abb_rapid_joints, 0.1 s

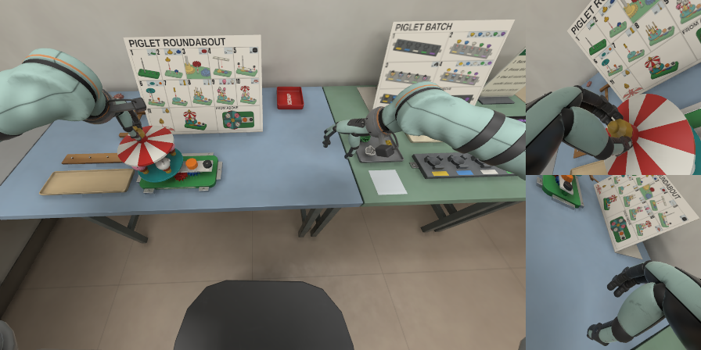R joints 61 73 -48 114 96 -65 27, 513 -196 122, 0 0 -100, 70 71 0, 51, tips 13 8 105, 20 71 105, 5 71 106. L joints 65 85 -44 124 93 -107 115, 502 318 187, -1 1 -100, -90 -43 0, 21, tips 14 -24 104, 20 -58 105, 5 -57 105. Torso joints 191. Base. Head 1 46. Camera 171 1 516, 54 1 -84, 2 -100 0
T_ROB_R: MoveAbsJ [61.0,72.8,-47.6,113.9,96.4,-65.1,26.6], vmax, fine, tool0;
T_ROB_R: g_MoveTo 50.5;
T_ROB_R: Set_thumb [12.9,7.9,104.6];
T_ROB_R: Set_index [20.3,70.7,105.3];
T_ROB_R: Set_middle [5.4,71.2,105.7];
T_ROB_L: MoveAbsJ [64.9,84.6,-44.2,124.1,93.1,-106.6,114.6], vmax, fine, tool0;
T_ROB_L: g_MoveTo 20.7;
T_ROB_L: Set_thumb [13.8,-24.0,104.3];
T_ROB_L: Set_index [20.1,-57.8,105.4];
T_ROB_L: Set_middle [5.4,-56.7,104.9];
Set_torso [190.8];
Set_base [0.0,0.0,0.0];
Set_head [0.9,46.0];

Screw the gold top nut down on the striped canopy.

T_ROB_R: MoveAbsJ [61.0,72.7,-47.6,113.8,96.4,-65.1,26.5], vmax, fine, tool0;
T_ROB_R: g_MoveTo 50.4;
T_ROB_R: Set_thumb [12.3,7.6,104.6];
T_ROB_R: Set_index [20.3,70.3,105.3];
T_ROB_R: Set_middle [5.3,71.4,105.7];
T_ROB_L: MoveAbsJ [55.5,89.5,-35.8,122.8,90.7,-84.3,80.4], vmax, fine, tool0;
T_ROB_L: g_MoveTo 4.4;
T_ROB_L: Set_thumb [14.8,-46.0,95.3];
T_ROB_L: Set_index [18.1,-44.8,101.4];
T_ROB_L: Set_middle [5.2,-45.5,100.4];
